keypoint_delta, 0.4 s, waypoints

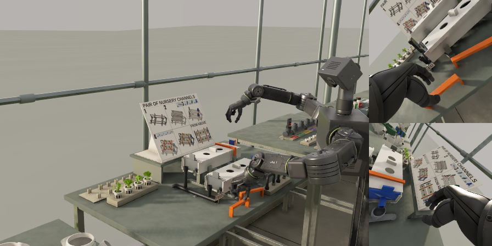R 272 485 2030, -14 99 -3, -98 -14 -16, 20, tips 12 23 105, 20 56 105, 5 56 105, -8 34 55, -18 33 49. L 237 657 1445, -1 100 1, 75 2 -66, 32, tips 12 -17 104, 20 -62 105, 6 -62 105, -9 -34 56, -18 -33 50. Base. Camera 1545, 0 24 97, 100 -2 0

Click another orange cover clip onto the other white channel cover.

R500500500496500500505501501t500500500m500500500r500500499l500500500 L499525501500500500500500500t500500500i500500500m500500500r500500500l500500500 B500500500
